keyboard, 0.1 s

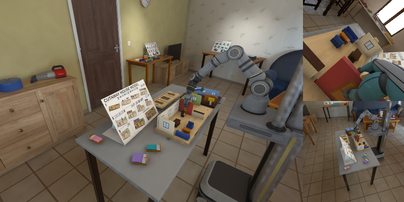R 281 560 1026, -6 100 2, -58 -2 -81, 4, tips 12 32 105, 19 48 105, 5 48 105. Base. Camera 637, 1 46 89, 100 -2 0

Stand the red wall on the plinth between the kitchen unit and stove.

> a1 f1 l1 x4
